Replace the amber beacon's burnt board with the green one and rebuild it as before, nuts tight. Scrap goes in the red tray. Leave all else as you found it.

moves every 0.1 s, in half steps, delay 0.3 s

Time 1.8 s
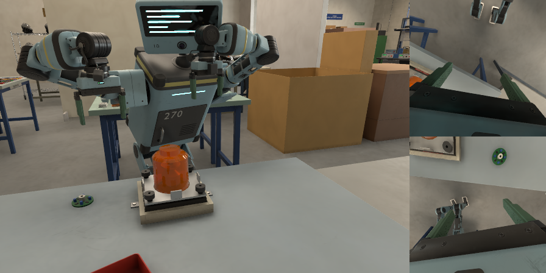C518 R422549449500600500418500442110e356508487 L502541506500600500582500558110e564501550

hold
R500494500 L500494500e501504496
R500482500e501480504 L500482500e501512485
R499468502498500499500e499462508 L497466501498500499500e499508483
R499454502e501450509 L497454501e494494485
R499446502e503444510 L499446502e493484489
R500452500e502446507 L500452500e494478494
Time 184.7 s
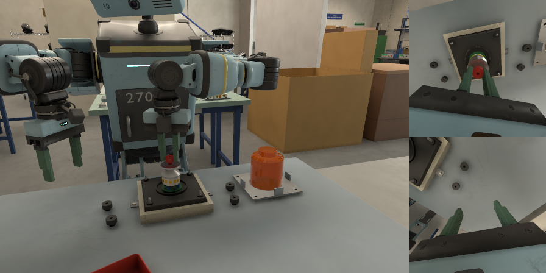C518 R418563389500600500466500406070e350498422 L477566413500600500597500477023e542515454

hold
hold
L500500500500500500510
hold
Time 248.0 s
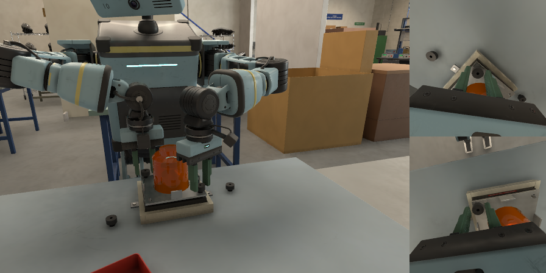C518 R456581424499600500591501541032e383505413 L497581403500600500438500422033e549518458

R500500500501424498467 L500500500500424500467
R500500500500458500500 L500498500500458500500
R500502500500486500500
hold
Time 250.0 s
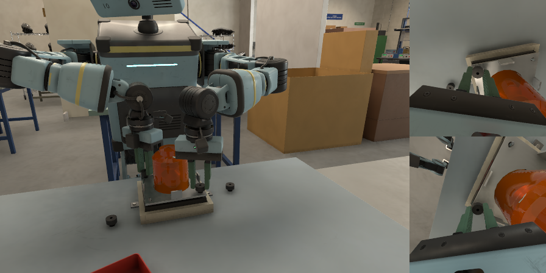C518 R456581424500600499575500434024e383505413 L497581403500600501403500524025e549518458

R498502499500614500500 L502502501500614500500
R498502499500614500500 L502502501500614500500
R498502499500614500500e502498501 L502502501500614500500
R498502499500614500500 L502502501500614500500
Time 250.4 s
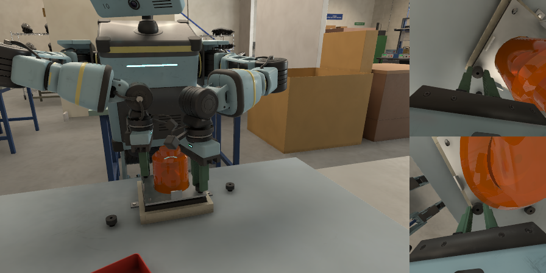C518 R456581424500600499500499400024e383504413 L497581403500600500455500589025e549517458

R498502499500614500500 L502502501500614500500
R498502499500614500500e500500500 L502502501500614500500
R500502500500614500500 L502502501500614500500
R500502500500614500500 L500502500500614500500
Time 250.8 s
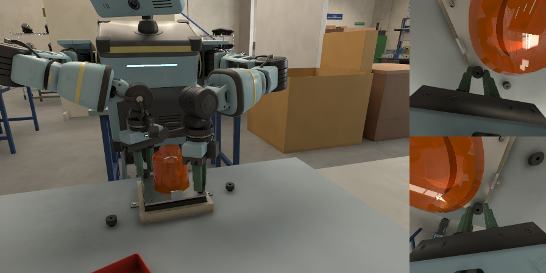C518 R456581424500600499424499435024e383504413 L497581403500600500538500593025e549516458

R500502500500614500500e502498501 L500502500500614500500
R500502500500612500500 L500502500500612500500
R500502500500598500500 L500502500500598500500
R500502500500580500500 L500502500500580500500
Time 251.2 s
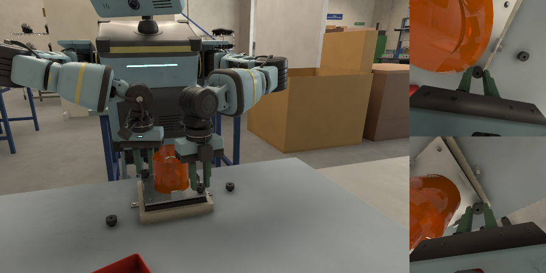C518 R456581424500600499400500503024e383505413 L497581403501600500591499542025e549517458

R500502500500546500500e500496500 L500502500502546501500
hold
R500502500500502500500 L500502500500502500500
hold
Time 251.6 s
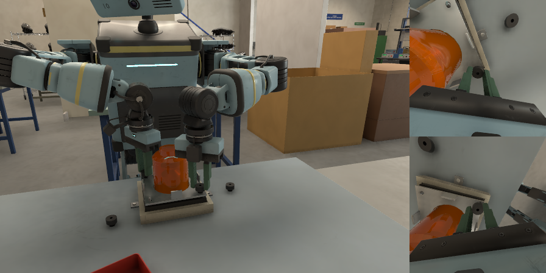C518 R456581424499600499435500576024e383505413 L497581403501600500592500462025e549517458

hold
R500502500500500500510 L500502500500500500510
R500502500500500500508 L500502500500500500508
R500500500
hold
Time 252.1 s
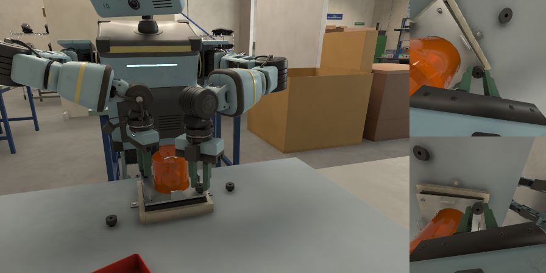C518 R456581424500600499441500581024e383504413 L497581403501600500589500455025e549517458

R500498500500494500500 L500498500499494502500
R500500500500468500500 L500498500500468500500
R500500500500438500500 L500500500500438500500
R500500500500410500500 L500500500500410500500e500494500
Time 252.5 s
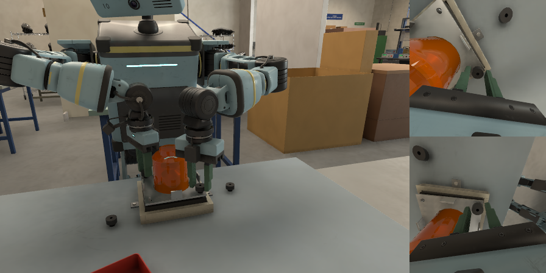C518 R456581424499600499441500581032e383504413 L497582403501600501589500455033e549517458

R500502500500394500500 L500500500500394500500
R500502500500386500500e500498500 L500500500500386500500
R500500500500386500500 L500502500500386500500
R500498500500386500500 L500500500500386500500
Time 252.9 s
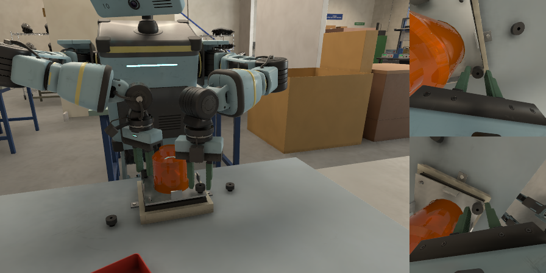C518 R456581424500600499413500550032e383505413 L497581403500600500600500495033e549517458

R500500500500386500500e500498500 L500500500500386500500
R500502500500386500500 L500500500500386500500
R500500500500386500500 L500500500500386500500
R500500500500386500500e502500501 L500500500500386500500
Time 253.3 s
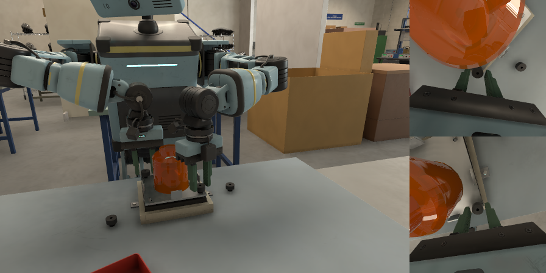C518 R456581424500600499405500468032e383505413 L497581403500600500570500571033e549517458

R500500500500386500500 L500500500500384500500
R500500500500384500500 L500500500500384500500e500496500
R500502500500384500500 L500502500500386500500
R500500500500386500500e502496501 L500500500500386500500
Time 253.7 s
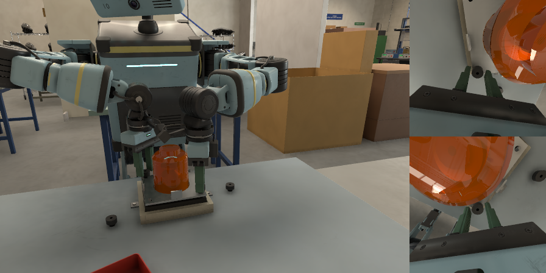C518 R456581424500600500461500408032e383505413 L497581403500600500493500600033e549517458

R500500500500386500500 L500500500500384500500
R500500500498386499500 L500500500500386500500
R500502500500386500500e498500499 L500502500500386500500
R500500500500384500500 L500500500500386500500
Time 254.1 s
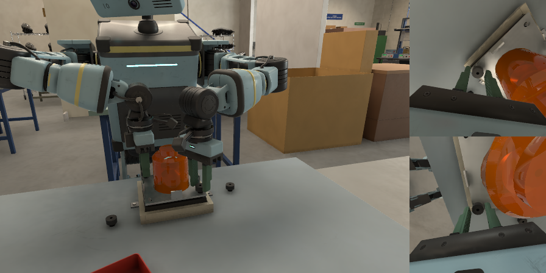C518 R456581424500600500545500411032e383505413 L497581403500600500420500559033e549517458

R500498500500386500500 L500500500500386500500
R500500500500386500500e500498500 L500502500500386500500e499496497
R501500498498386499500 L500500500500386500500
R500500500498386499500 L500500500500386500500
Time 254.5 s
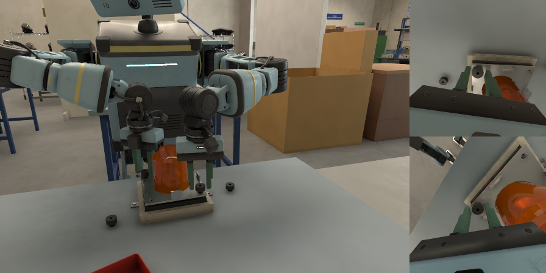C518 R456581424500600500597500475032e383505413 L497581403500600500402500479033e549518458

R499500502500386500500e500498500 L500500500502386501500
R500500500500386500500 L500500500502386501500
R500500500500400500500 L500500500500400500500
R500500500500418500467e500500500 L500500500500418500467
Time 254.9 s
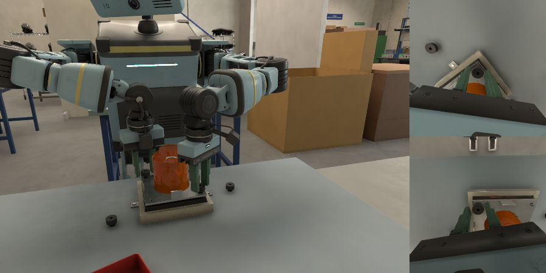C518 R456581424500600499583501556032e383505413 L497581403500600500452500412033e549517458

R500500500500452500500 L500500500500452500500
R500500500500482500500 L500500500500480500500
hold
R500500500500504500500 L500500500500504500500
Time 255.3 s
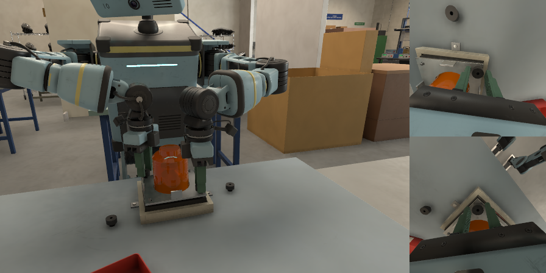C518 R456581424500600499523501597028e383505413 L497581403500600500523500403030e550518458

R500500500500528500500 L500500500500530500500
R500500500500558500500 L500500500500560500500
R500500500500586500500e502496501 L500500500500586500500
R500500500500606500500 L500500500500606500500
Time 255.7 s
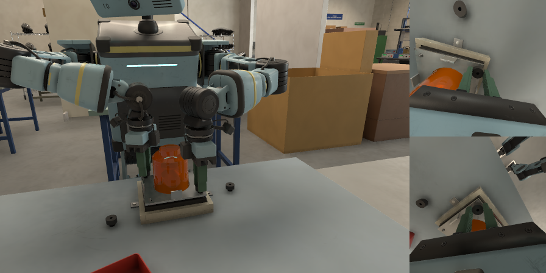C518 R456581424500600499516501599025e383505413 L497581403500600500531500405024e550518458

R500500500500614500500 L500500500500614500500
R500500500500616500500e500498500 L500500500500616500500
R500500500500616500500 L500500500500616500500
R500500500500616500500e500498500 L500500500500614500500
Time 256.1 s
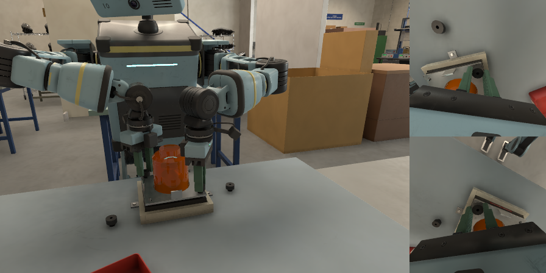C518 R456581424500600499560501580025e383505413 L497581403500600500483500401024e549518458

R500500500500616500500 L500500500500614500500
R500500500500614500500e498498499 L500500500500614500500
R498500499500614500500 L500500500500614500500e502492501
R498500499500614500500 L500500500499616502500
